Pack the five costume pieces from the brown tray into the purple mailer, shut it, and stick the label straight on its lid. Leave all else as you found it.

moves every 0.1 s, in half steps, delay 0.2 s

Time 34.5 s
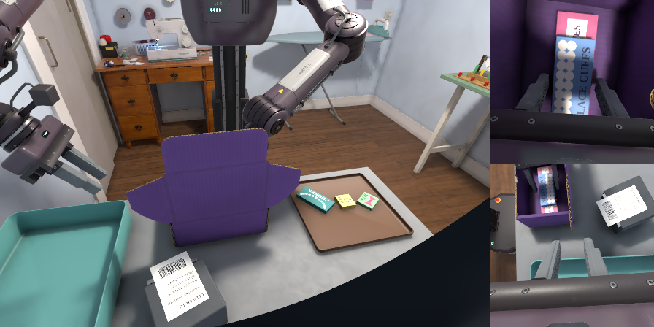C537 R435581339556582512521500402030e404500409 L484633370463592490474500597062e561533421

L503498503
hold
L503496503
L503482503
L502462501
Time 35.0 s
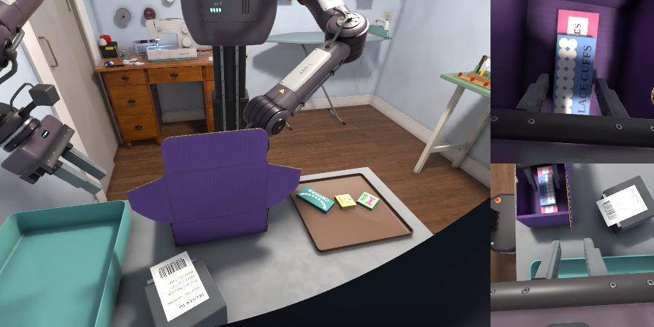C537 R435581339556582512521500402030e404500409 L485633370463592490474500597062e561533421

L500438503
L502418504502500501503
L509410505502492501500
L518414507500484500500
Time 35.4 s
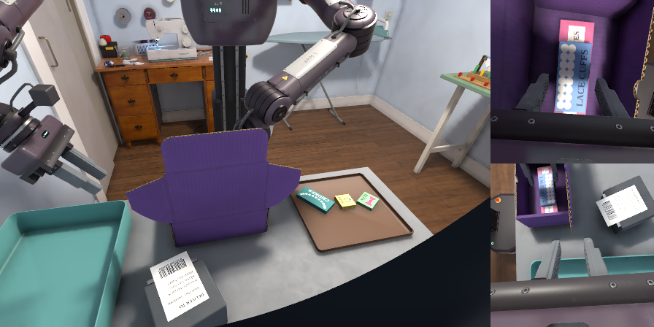C537 R435581339556582512521500402030e404500409 L485623370463592490474500597062e564530420

L529442509500476500500
L538472508500468500500
L539494510500464500500
L539498510500464500500
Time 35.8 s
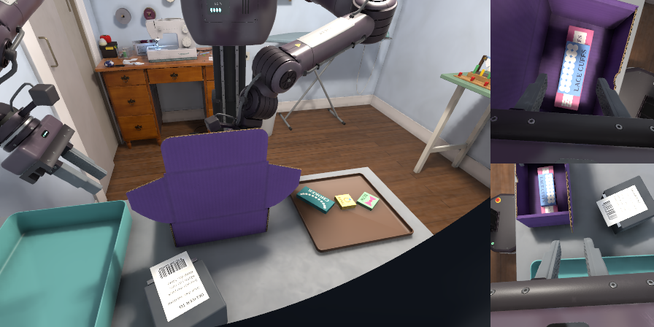C537 R435581339556582512521500402030e404500409 L489608371465592485460500592065e573523421

L539500510500464500500
L541500511499464502500
L541500511499464502500
L541498511500464500500
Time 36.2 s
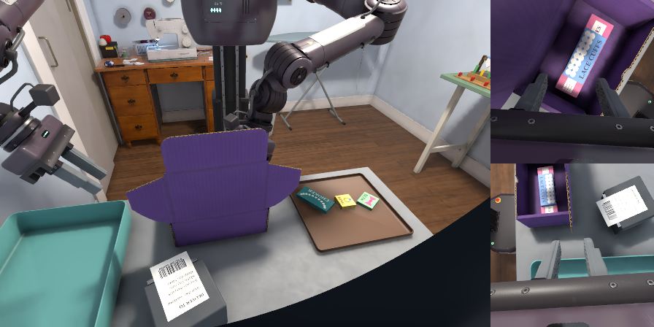C537 R435581339556582512521500402030e404500409 L498608373470592475437500577065e581524425

L541498511500464500500
L542500512500464500500
L541500511500464500500
L541498511500464500500
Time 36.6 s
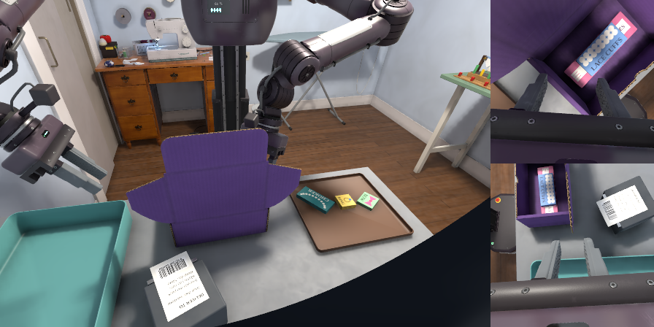C537 R435581339556582512521500402030e404500409 L507608375478592468418500557065e587525430

L542500512500464500500
L542500512500464500500
L542500512498464499500e505498504
L541498511498464499500
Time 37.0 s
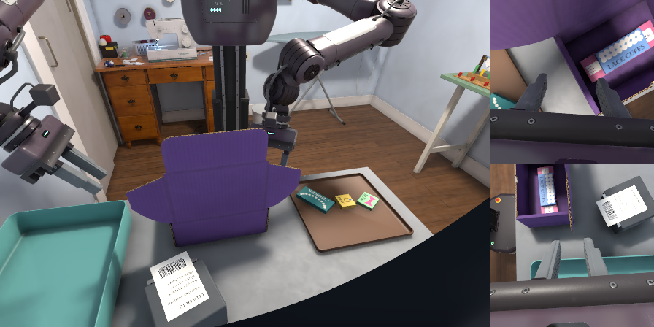C537 R435581339556582512521500402030e404500409 L516608377487592463405500532065e591526433

L541500511500464500500
L541502514500464500500
L542504515500462500500
L541508514500462500500
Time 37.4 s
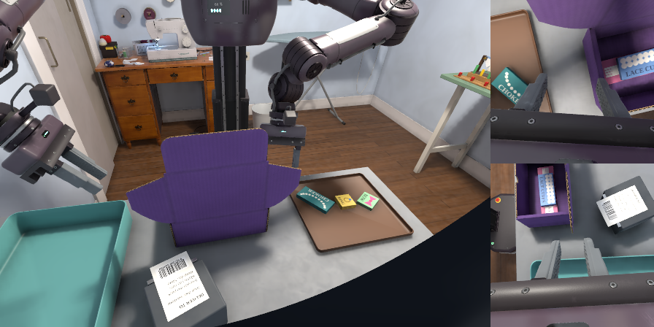C537 R435581339556582512521500402030e404500409 L525608379498592461400500505065e593526435

L541512514500464500500
L541514514500464500500
L542516515500464500500
L542520515500464500500
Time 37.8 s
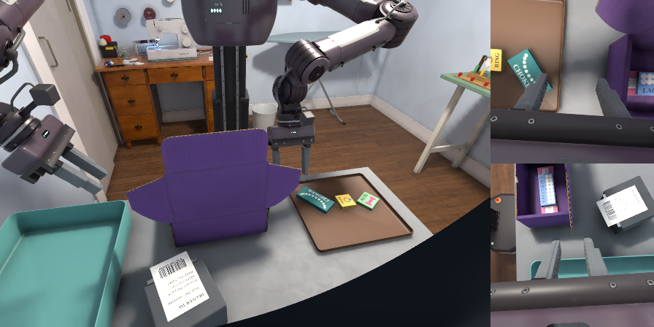C537 R435581339556582512521500402030e404500409 L533610381509592462403500477065e594528437

L541520514498464499500
L540522515498464499500
L540522515500464500500
L540522515500464500500
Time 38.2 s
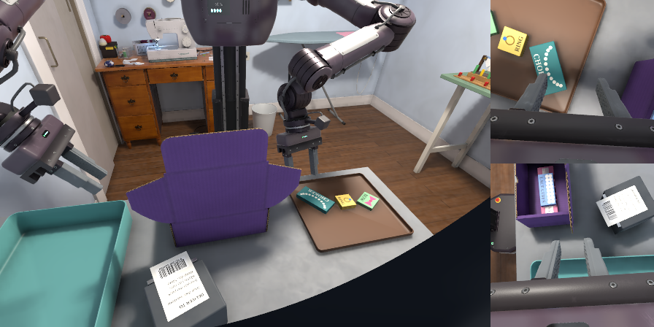C537 R435581339556582512521500402030e404500409 L542615384519592465413500451065e595531439

L535520514500468500500
L529516512500474500500
L519510508500484500500
hold
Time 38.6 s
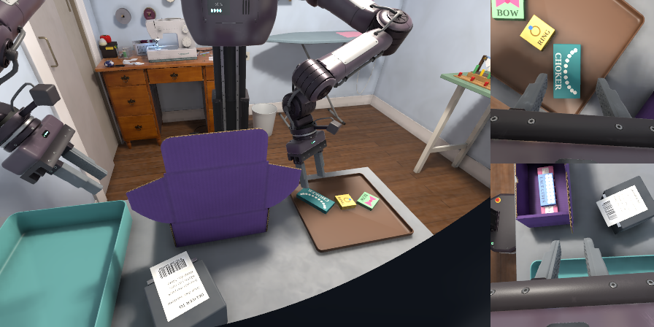C537 R435581339556582512521500402030e404500409 L550620387527592471428499430065e595533440

hold
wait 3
L499498502
hold
hold
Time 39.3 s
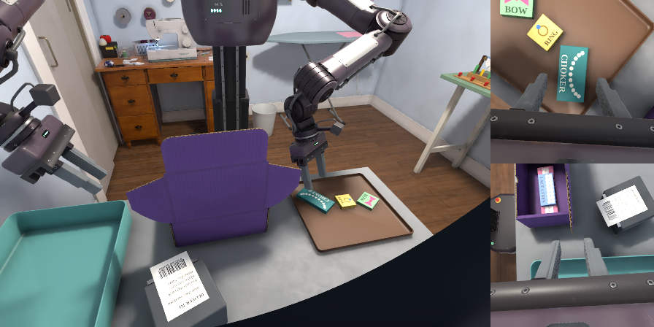C537 R435581339556582512521500402030e404500409 L552621387528592473431499427065e595534440

hold
L504516498
L508534494501498498500
L511544493
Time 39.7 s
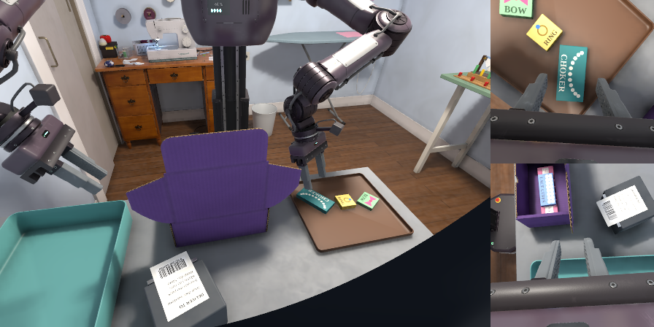C537 R435581339556582512521500402030e404500409 L552621387528592472431499427065e594534440

L508544494
L504538498
L502530501
L503524503
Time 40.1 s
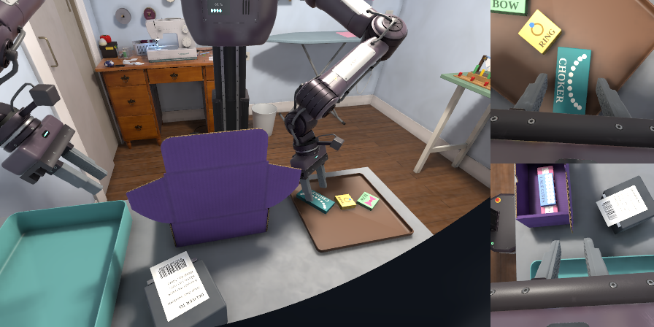C537 R435581339556582512521500402030e404500409 L554631385529592474432501427065e593537440

L502518501
hold
L500502503
hold
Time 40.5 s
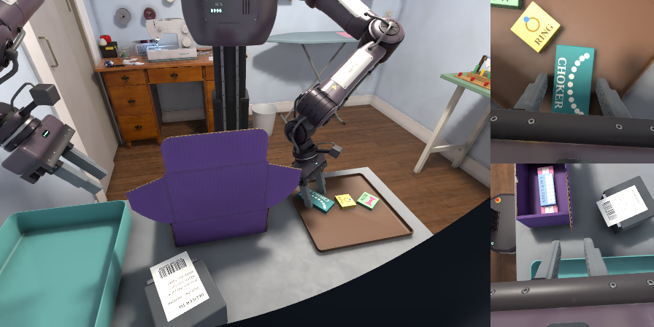C537 R435581339556582512521500402030e404500409 L554636385529592473432501427065e592539441

L500498503498500499472
hold
hold
hold
hold
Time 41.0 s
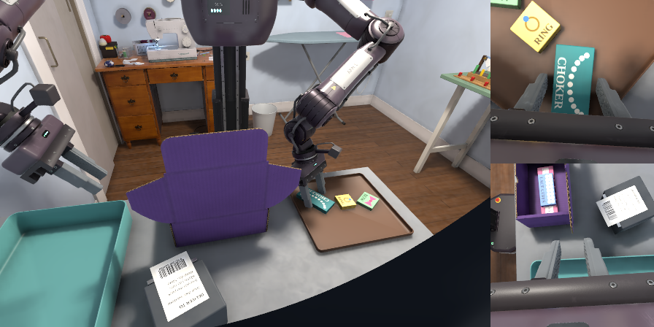C537 R435581339556582512521500402030e404500409 L554636385530591473432500427062e592539441

hold
L500492503
L500482503
L502468501e504484493
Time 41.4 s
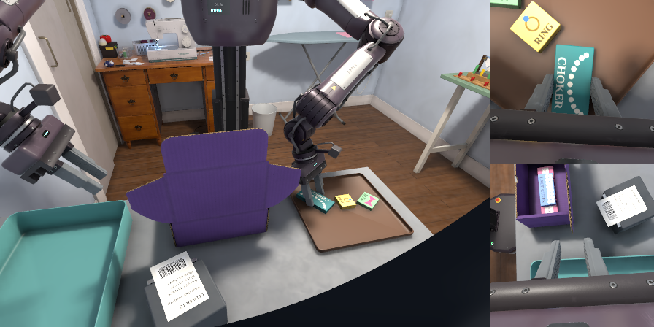C537 R435581339556582512521500402030e404500409 L554636385530592473432501427049e592539441

L502456501
L499456502
L499466502
L502478501
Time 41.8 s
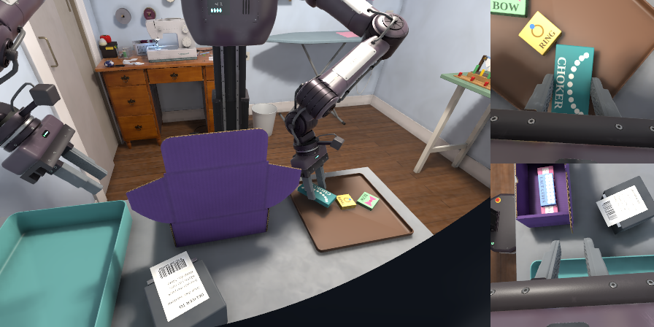C537 R435581339556582512521500402030e404500409 L554629385530592473432500427049e593536440

L500490503
L500496503
hold
hold
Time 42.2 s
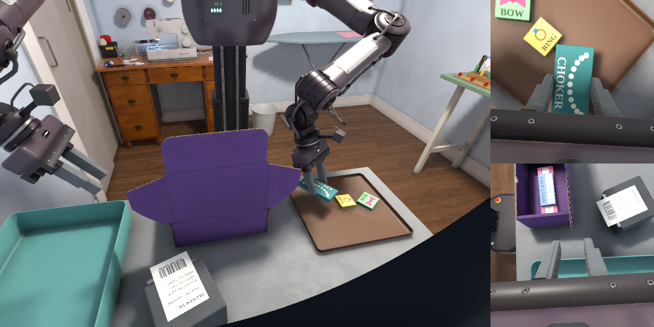C537 R435581339556582512521500402030e404500409 L554625385530592473432500427049e594535440

L491490498500512500500
L481482494500524500500
L475478495500532500500
L473476495500534500500
L470474495499536502500
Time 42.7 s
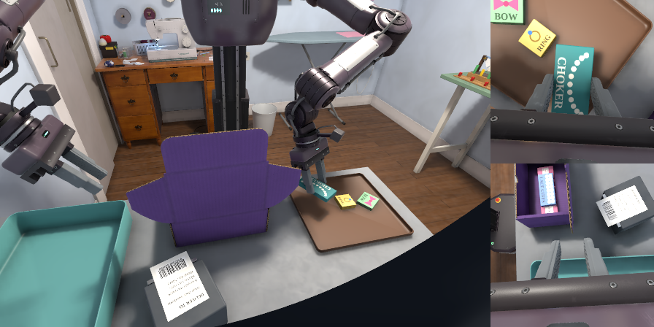C537 R435581339556582512521500402030e404500409 L552623384527592470426500433049e594534440

L470474493500536503500
L471474494500536500500
L470474493500536500500
L468474494500538500500
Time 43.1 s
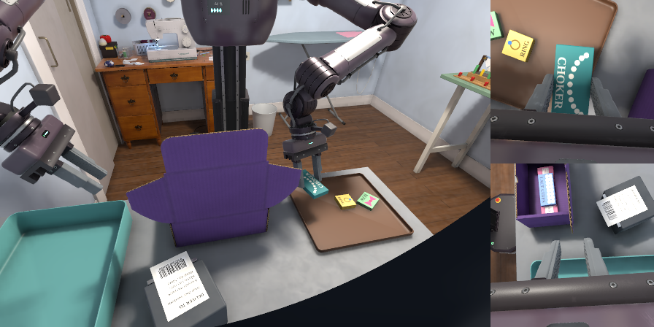C537 R435581339556582512521500402030e404500409 L545618382518592464411500455049e597530441

L470474495500536500500
L470474495499536502500
L470476495499536502500
L465478494500536500500
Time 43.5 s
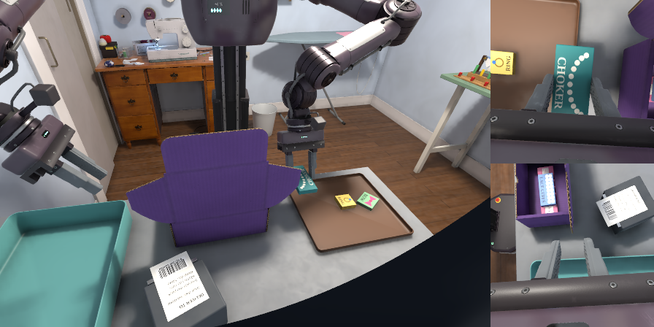C537 R435581339556582512521500402030e404500409 L538612381508592461402500482049e598527441

L464482493500536500500
L461486493500536500500
L458488493500536500500
L454490492500536500500e484490479
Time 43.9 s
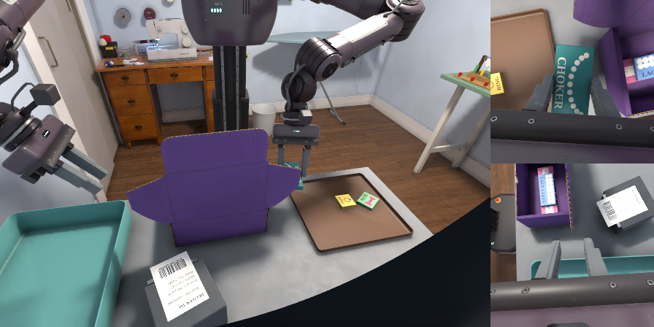C537 R435581339556582512521500402030e404500409 L531608379496592460400500510049e599525440

L453494494500536503500
L450496491500536503500
L451498493500536500500
L448498493500536500500
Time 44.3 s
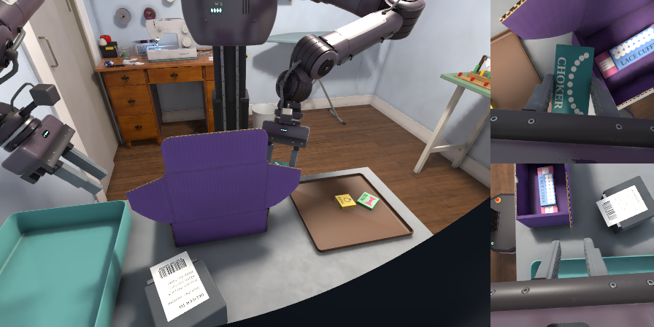C537 R435581339556582512521500402030e404500409 L521606377485592463407500537049e596523437

L450498491500536500500
L450496491499536502500
L451496493499536502500
L453498494500536500500
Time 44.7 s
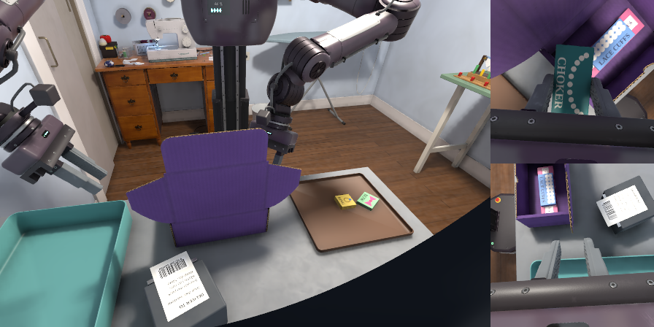C537 R435581339556582512521500402030e404500409 L510606375476592469421500561049e590523432

L450498494500536500500
L450498494500536500500
L450498494499536502500
L453498494499536502500
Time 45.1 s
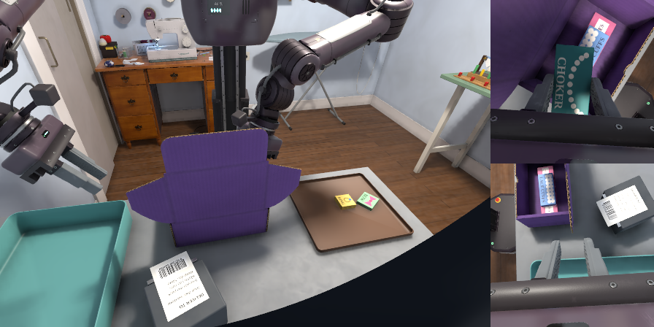C537 R435581339556582512521500402030e404500409 L499606372468592476440499580049e583523426

L454504495500536500500
L461528496500530500500
L473554498500520500500
L489570501499510502500
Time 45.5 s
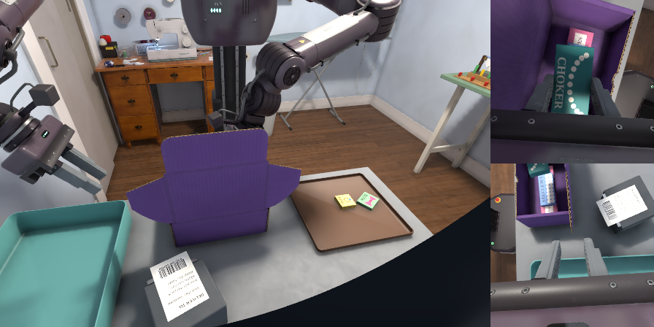C537 R435581339556582512521500402030e404500409 L488607371462591486465499594049e573522421

L499574502
L503562503
L503546503
L500530503498500499500
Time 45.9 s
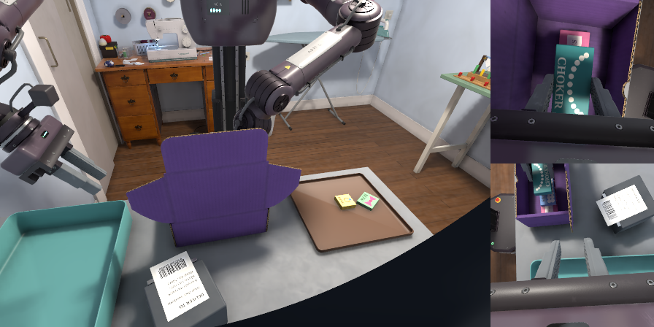C537 R435581339556582512521500402030e404500409 L483621370460591490475499597049e566528420

L502522504500500497514
L503512503
hold
hold
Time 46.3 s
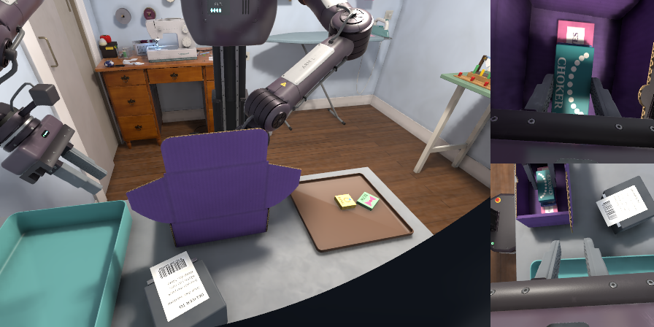C537 R435581339556582512521500402030e404500409 L483629370461592490474500597049e562532420

hold
hold
hold
hold
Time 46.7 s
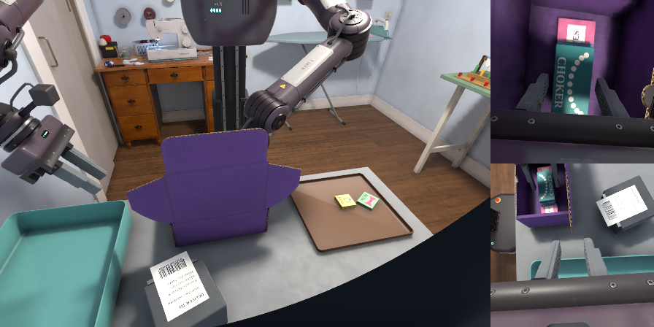C537 R435581339556582512521500402030e404500409 L484630370461592490474500597063e562532420

hold
hold
L503498503
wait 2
L502498504
hold
L503494503
L503478503
L502458501
L505432504499498502500
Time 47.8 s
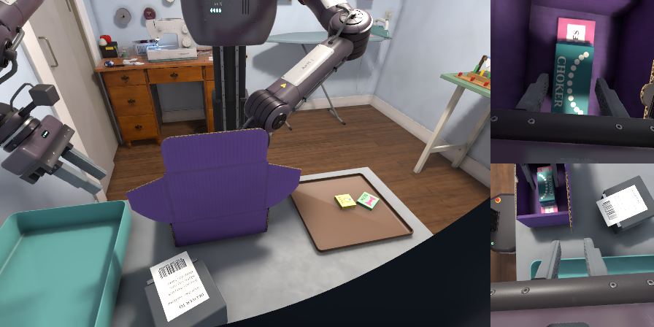C537 R435581339556582512521500402030e404500409 L484629370461592490474500597063e563532420

L512414505500494500507
L529418506502484501500
L546438508502474501500
L560468509500468500500
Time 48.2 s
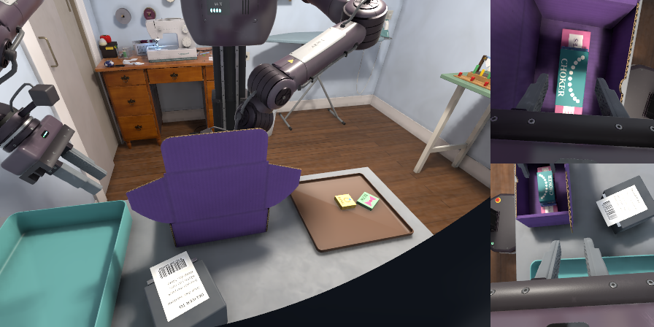C537 R435581339556582512521500402030e404500409 L485614370461591488471500596063e568525420

L565490510500464500500
L566500512500462500500
L566500509500462500500
L566500509500462500500
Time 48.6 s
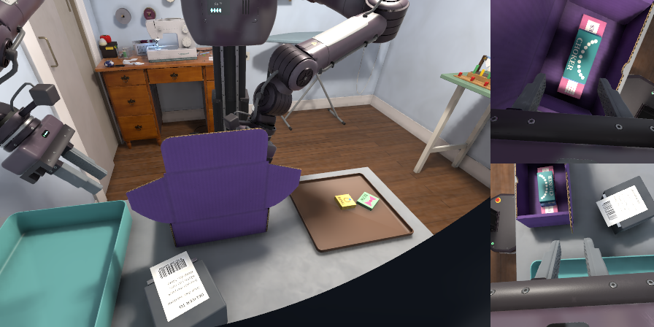C537 R435581339556582512521500402030e404500409 L498608372466591479448500585070e581523425

L566500512500462500500
L566500512500462500500
L567500510500462500500
L567500510500462500500
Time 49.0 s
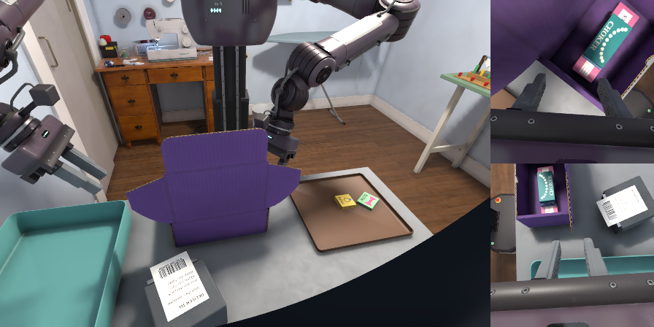C537 R435581339556582512521500402030e404500409 L513608373473591470425500566070e592523433

L566500512500462500500e528492526
L566502512500462500500
L567502510500462500500
L568506513500462500500
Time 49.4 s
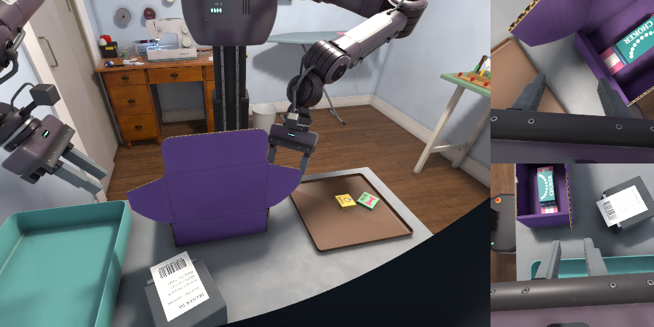C537 R435581339556582512521500402030e404500409 L527608375483591463409500542070e599523440

L568508513498462499500
L566510515498462499500
L566510512500462500500
L566514512500462500500
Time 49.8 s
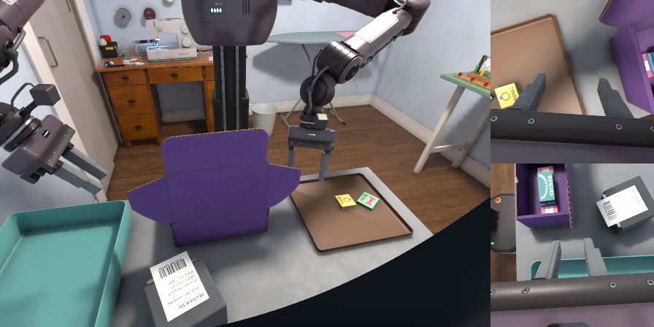C537 R435581339556582512521500402030e404500409 L542610378494591459401500514070e605522447

L568514513500462500500
L568514513500464500500
L569514514500462500500
L566514515500462500500
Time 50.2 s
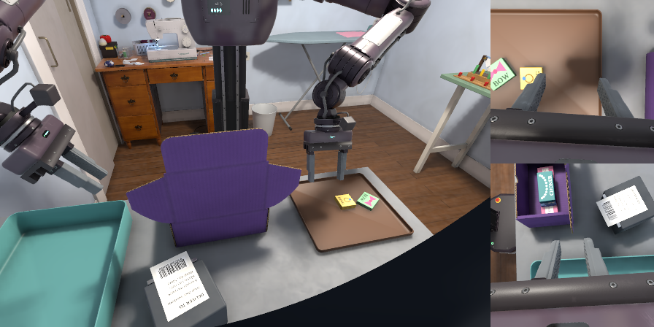C537 R435581339556582512521500402030e405500409 L557613380506591460401499485070e608523453

L565514516500462500500
L565516516500462500500
L566514515498462499500
L566514515500462497500e500498497
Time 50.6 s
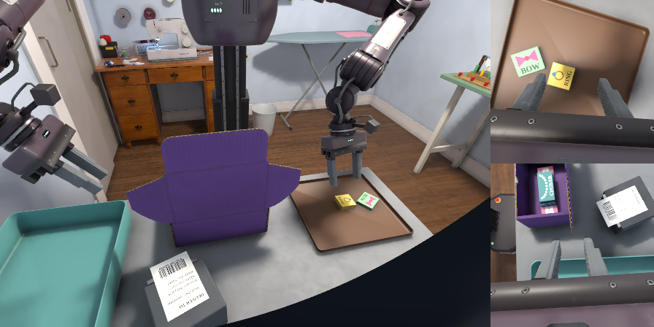C537 R435581339556582512521500402030e405500409 L572616383517591463410499457070e611523457

L564514515501464498500
L555512513500468500500
L544510514500474500500
L525504508500486500500
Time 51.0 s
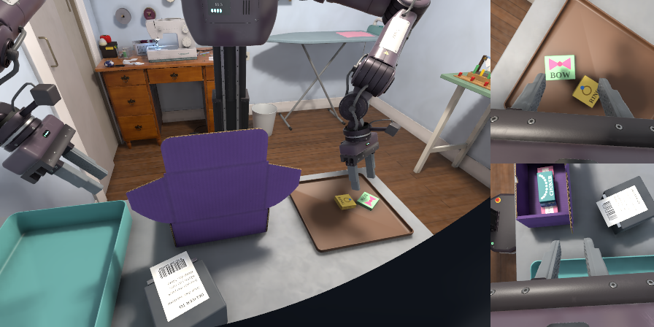C537 R435581339556582512521500402030e405500409 L586620385527591469425500434070e612522459

L507500504
hold
hold
hold
hold
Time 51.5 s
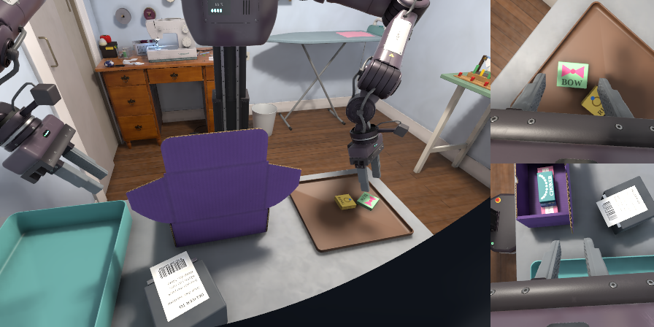C537 R435581339556582512521500402030e405500409 L591621386530591472432500427070e612523460

L497498500
hold
hold
L499498502
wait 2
L503514500
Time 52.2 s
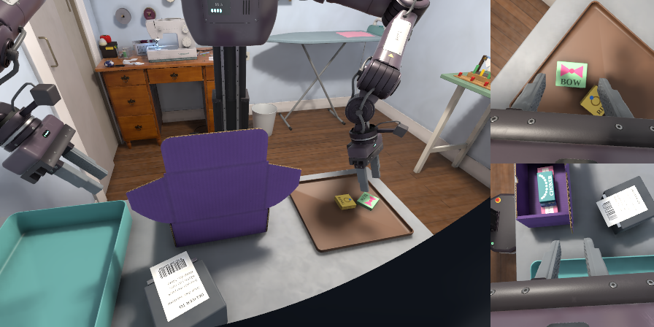C537 R435581339556582512521500402030e405500409 L590621386529591472432500427070e612523460

L507532495498498499500
L508542494
L507544495
L505538497
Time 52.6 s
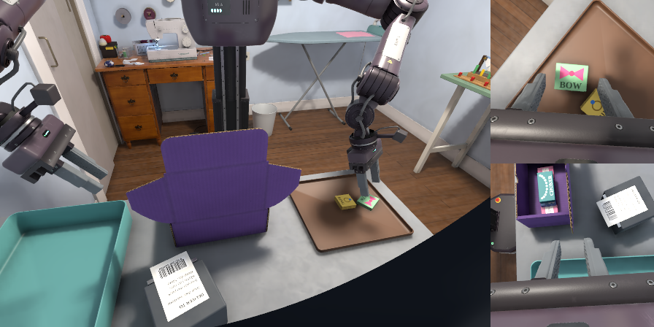C537 R435581339556582512521500402030e405500409 L591626385530591472432500427070e611524459

L502530501
L500522503
L500516503
L499508502
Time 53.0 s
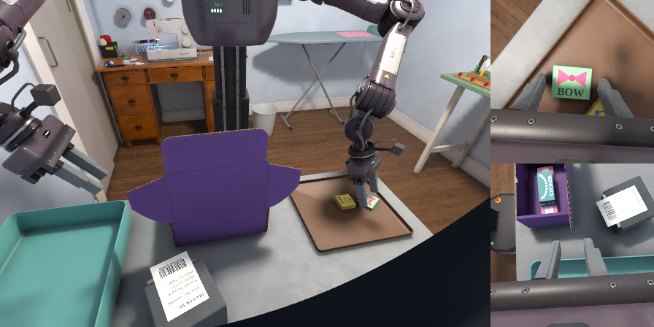C537 R435581339556582512521500402030e404500409 L592634384530591472432500427070e609528457

hold
hold
L499498502500502500473
hold
hold
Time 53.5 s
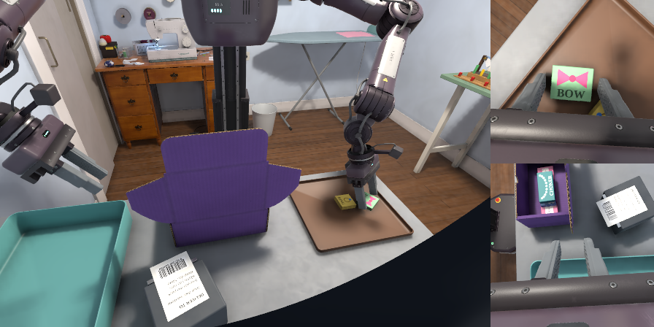C537 R435581339556582512521500402030e405500409 L592636384530591472432500427070e608529457

L500498503
hold
hold
hold
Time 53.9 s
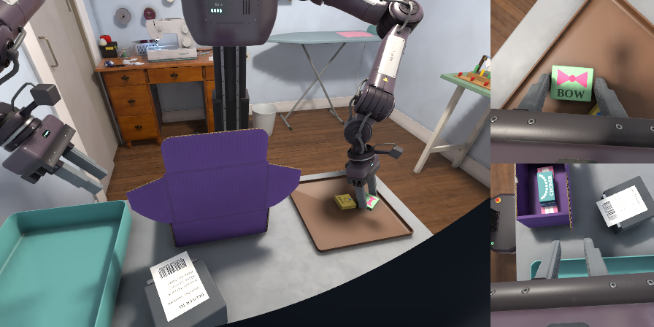C537 R435581339556582512521500402030e405500409 L592636384530591471432500427055e608529457

L499486502
L499474502
L499462502
L500454503
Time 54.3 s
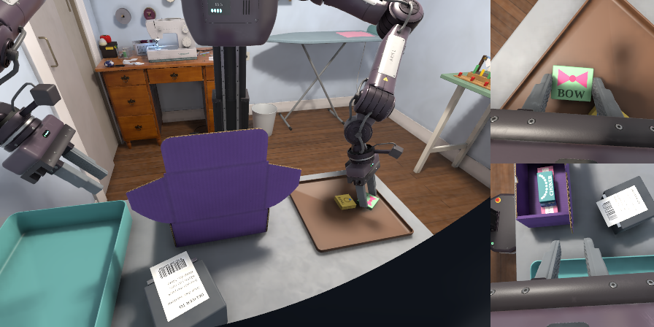C537 R435581339556582512521500402030e405500409 L592635384530591471432500427053e609529457

L499458502
L500470503
L500484503
hold
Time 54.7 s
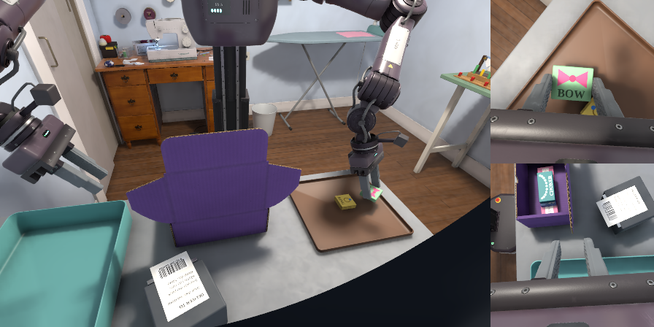C537 R435581339556582512521500402030e405500409 L592626384530591471432499427053e611525459

hold
L480492499498502499500
L456484496498508499500
L430476493501514498500
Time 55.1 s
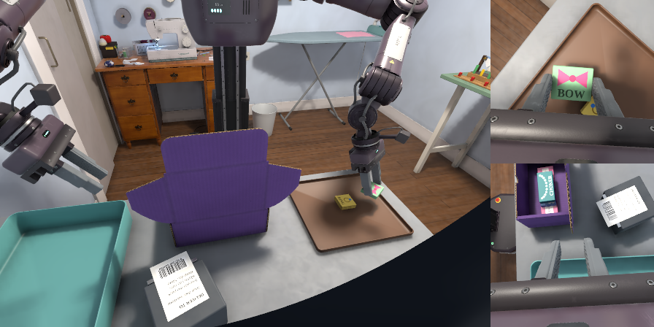C537 R435581339556582512521500402030e405500409 L592625384530591472432500427053e611525459

L411470490501516498500e477506456
L401466489500518500500e471504451
L398466490500520500500
L398468490500520500500
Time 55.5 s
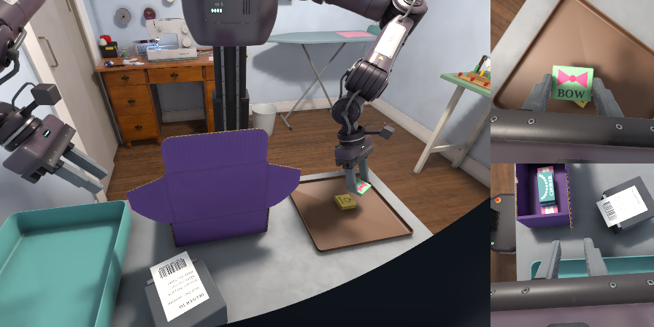C537 R435581339556582512521500402030e405500409 L578620383528591469425500433053e608526454

L398468490500518500500
L398468490500518500500
L397472488500518500500e443502438
L397478488500518500500e435484431
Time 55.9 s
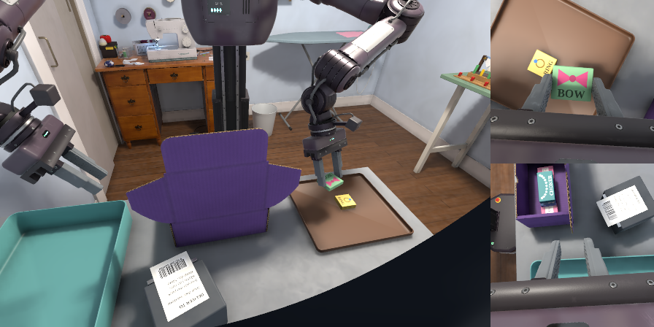C537 R435581339556582512521500402030e405500409 L556613380523591465416500445053e601527444

L395482487500516500500e428468428
L395486487502516501500e421454430
L397490486500516500500e413454436
L397492486500514500500e409474449
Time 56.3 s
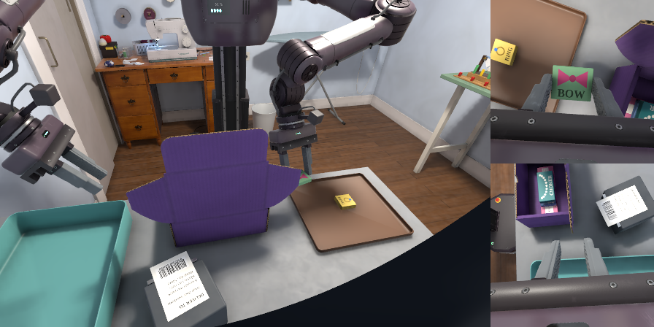C537 R435581339556582512521500402030e404500409 L533608377518591462410500457053e587524429

L397496486500514500500
L398498484500514500500
L398498484500514500500
L397500486500514500500
